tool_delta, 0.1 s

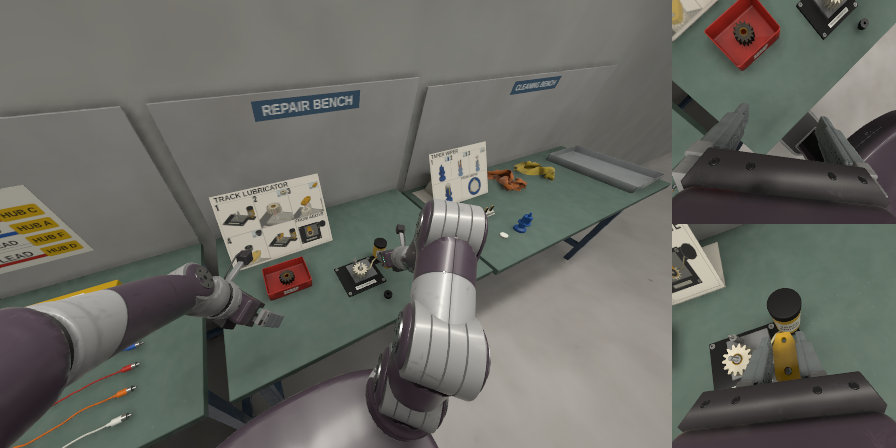R 180 635 534, -17 72 67, 97 -1 25, 33. L -179 511 259, 24 92 31, 87 -6 -50, 94. Base. Camera 735, 0 67 74, 100 0 0

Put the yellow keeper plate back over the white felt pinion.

R516454504508500493467 L500500500500500500500 B500500500
